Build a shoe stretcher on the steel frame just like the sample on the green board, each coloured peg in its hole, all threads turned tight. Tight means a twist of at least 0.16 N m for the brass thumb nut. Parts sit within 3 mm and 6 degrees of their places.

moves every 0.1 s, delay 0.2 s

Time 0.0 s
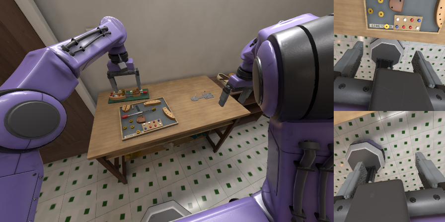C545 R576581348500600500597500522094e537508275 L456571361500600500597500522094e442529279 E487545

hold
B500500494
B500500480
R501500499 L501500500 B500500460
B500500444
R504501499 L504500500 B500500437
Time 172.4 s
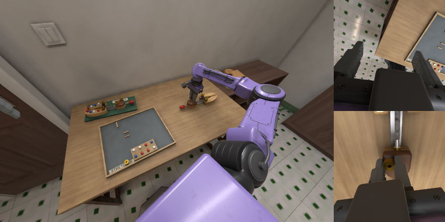C549 R547632397500600500536500407020e593567327 L368568301500600500578500562094e411518229 E461549

hold
R500500500500501500500
hold
hold
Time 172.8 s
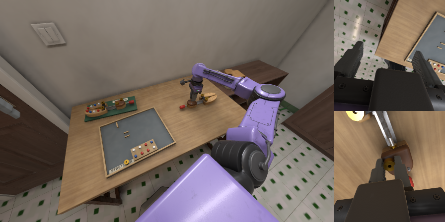C549 R547632397500600500521500402020e593567327 L368568301500600500578500562094e411518229 E461549

hold
R500500500500500500510
R500500500500500500508
hold
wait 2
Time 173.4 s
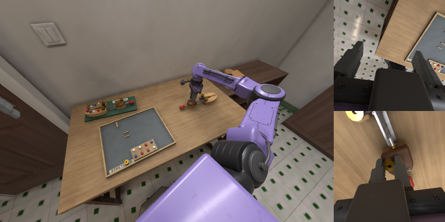C549 R547632397500600500520500402020e593567327 L368568301500600500578500562094e411518229 E461549

hold
R500500500500487500500
R500500500500465500500
R500500500500444500500
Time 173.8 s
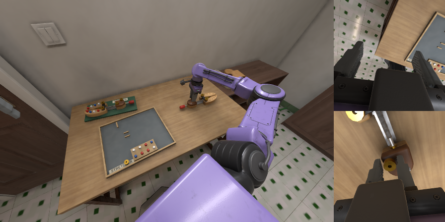C549 R547632397500600500522500402028e593567327 L368568301500600500578500562094e411518229 E461549

R500499500500431500500
R500499500500427500500
R500499500500426500500
R500500500500426500500
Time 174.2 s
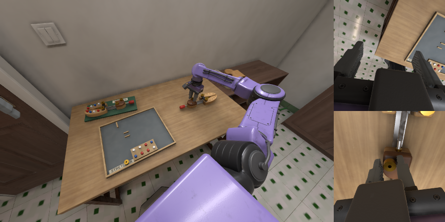C549 R547632397500600500579500438028e593567327 L368568301500600500578500562094e411518229 E461549

R500500500500426500500
R500500500500426500500
R500500500500426500500
R500500500500426500500
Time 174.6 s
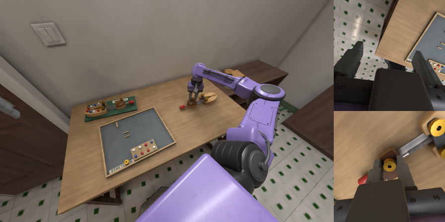C549 R547632397500600500599500517028e593567327 L368568301500600500578500562094e411518229 E461549

R500500500500426500500
R500500500500426500500
R500500499500426500500
R500500499500426500500
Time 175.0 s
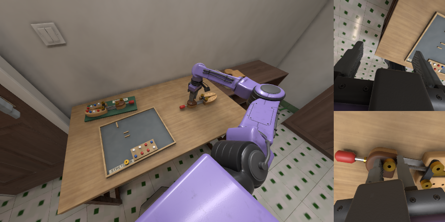C549 R547632397500600500553500585028e593567327 L368568301500600500578500562094e411518229 E461549

R500500499500426500500
R500500500500426500500
R500500500500426500500
R500500500500426500500
